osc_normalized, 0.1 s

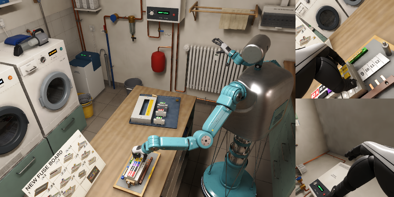R 529 -257 1294, 97 -11 -22, 25 32 91, 96, tips 15 -12 123, 21 106 124, 4 106 125. L 265 758 932, 0 -1 -100, -87 -49 1, 22, tips 15 -19 124, 15 -72 125, 5 -40 64. Base. Camera -467 1245 2014, 64 -50 -58, -63 -78 -3

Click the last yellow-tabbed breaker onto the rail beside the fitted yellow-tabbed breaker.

[0.000, 0.000, 0.000, 0.000, 0.000, 0.000, -1.00, 0.000, 0.000, 0.000, 0.000, 0.000, 0.000, 0.000, 0.000, 0.000, 0.000, 0.000, 0.000, 0.000, 0.000, 0.000, 0.82, -0.006, 0.082, 0.013, -0.012, -0.082, 0.012, 0.000, 0.000, 0.000, 0.000, 0.000, 0.000]
